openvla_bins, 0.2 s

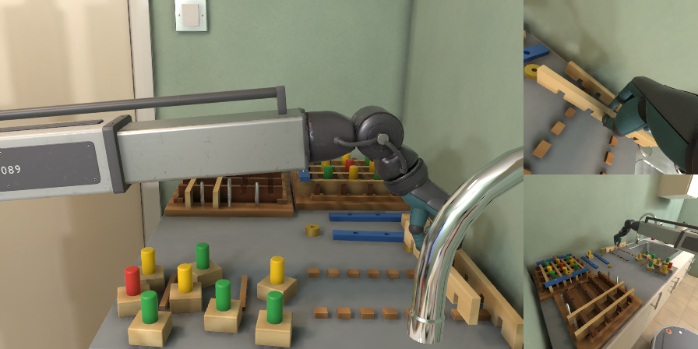R 273 127 778, 0 96 29, 100 0 -1, 0, tips 15 39 122, 16 61 122, 7 33 70, -8 28 64, -17 31 57. Base. Camera 1338, 1 -96 -29

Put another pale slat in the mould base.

114 101 142 128 128 128 0 128 128 128 128 128 128 128 128 128 128 128 128 128 128 128 128 128 128
